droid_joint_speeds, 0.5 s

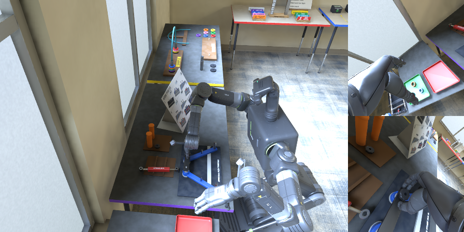R joints 119 6 -121 91 106 -99 172, 462 -87 89, 0 0 -100, -12 -99 0, 42, tips 15 18 124, 24 75 126, 6 75 125, -10 41 65, -22 39 59. L joints 111 76 -55 91 91 -99 4, 451 460 371, 0 0 -100, -98 21 0, 96, tips 15 12 123, 21 -106 124, 4 -106 125, -13 -107 122, -28 -104 102. Torso joints 186. Base. Camera 664 1043 1313, -8 -77 -63, -99 10 0

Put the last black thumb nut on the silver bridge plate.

[0.13, 0.09, 0.06, -0.03, 0.01, -0.12, -0.19, 0.50, 0.000, -0.003, 0.000, 0.000, 0.003, 0.000, 0.000, 0.003, 0.000, 0.000, 0.000, 0.000, 0.000, 0.000, 0.000, 0.00, 0.00, 0.00, 0.00, 0.00, 0.00, 0.00, 0.00, 0.000, 0.000, 0.000, 0.000, 0.000, 0.000, 0.000, 0.000, 0.000, 0.000, 0.000, 0.000, 0.000, 0.000, 0.000, 0.000, 0.000, 0.000, 0.000]
